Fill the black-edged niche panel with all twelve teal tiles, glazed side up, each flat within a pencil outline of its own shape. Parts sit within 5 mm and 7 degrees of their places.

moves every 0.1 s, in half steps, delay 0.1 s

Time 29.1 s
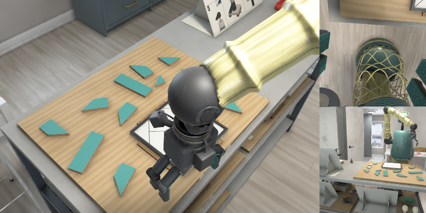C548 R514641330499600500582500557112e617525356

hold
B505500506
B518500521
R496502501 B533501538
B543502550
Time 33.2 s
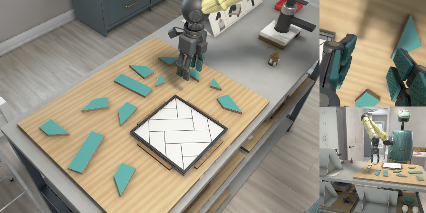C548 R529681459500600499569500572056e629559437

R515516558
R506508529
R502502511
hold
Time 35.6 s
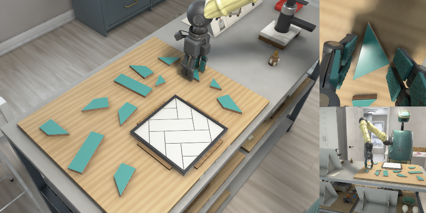C548 R534694472500600500570500571056e630569444

hold
R500498500
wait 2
R499500498502500499475
hold
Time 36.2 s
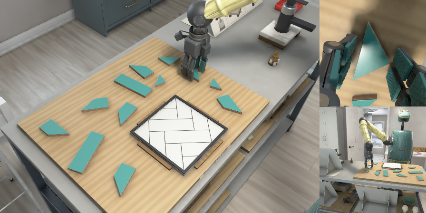C548 R534694472500600500570500571056e630569444

R499500498500500500500
R500498500
hold
hold
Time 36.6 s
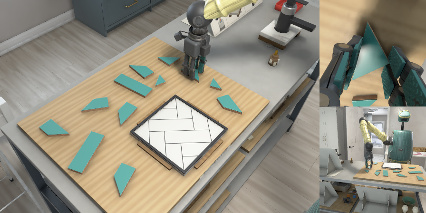C548 R534694472500600500570500571040e630569444

R499492498
R500478497
R502462490500502500500
R503448476500506500500e523472483
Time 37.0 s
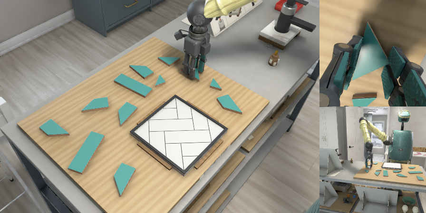C548 R534692472500600500570500571040e630568443

R508450451500514500500e520462475
R516464420500526500500e514450464
R521480395500532500500e505442456
R522490381499536498500e495438451
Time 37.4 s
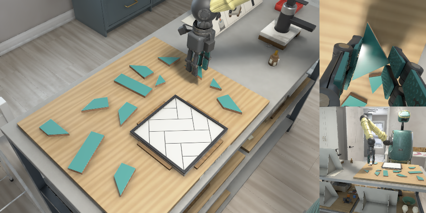C548 R536684464500600500576500566040e634559438

R524496374499538498500e487440448
R524500374499538498500e480440443
R524502374499538498500e472440437
R524504374499538498500e464440431
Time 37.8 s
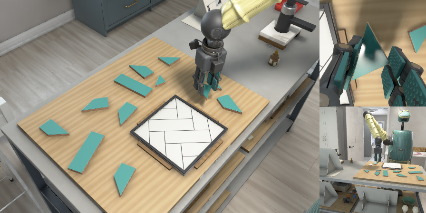C548 R541682435500600501592500539040e632545426

R525508381499536498500e460444432
R521510398499532498500e458454439
R516510423497524500500e465470453
R509508455498514501500e479484473
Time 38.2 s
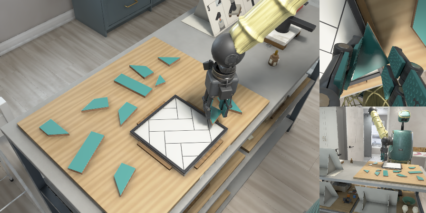C548 R546684410500600501599500514040e623533410

R504504480498508501500
R502502493
R499502498
hold
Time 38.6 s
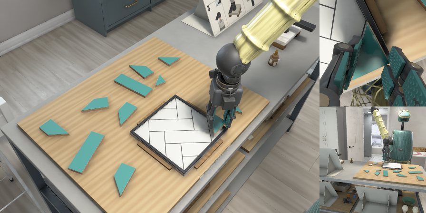C548 R548685404500600500600500506040e620531406

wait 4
R500500500
hold
hold
hold
